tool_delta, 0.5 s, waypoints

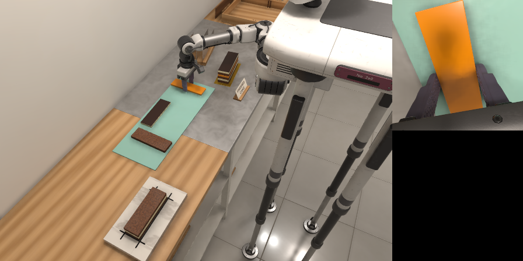R -61 960 1158, -1 100 0, -48 0 -88, 50. Base. Camera 984, -2 74 67, 100 2 0

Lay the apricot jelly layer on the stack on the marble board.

R503511442500500503499
